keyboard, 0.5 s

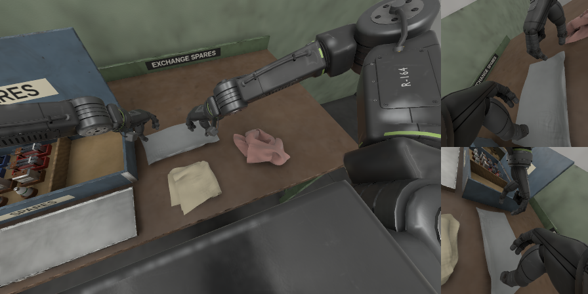R -70 449 344, -1 100 2, -88 -2 47, 41, tips 13 13 105, 20 66 105, 5 66 105, -8 34 55, -18 32 50. L -236 450 337, 0 100 1, -37 1 -93, 41, tips 13 -13 105, 20 -66 106, 5 -66 105, -8 -34 55, -18 -33 50. Base. Head -20 58. Camera 539, 0 85 53, 100 0 0

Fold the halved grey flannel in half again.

R> a9 r6 q15 x1 L> a2 r7 w20 k1 e15 x1
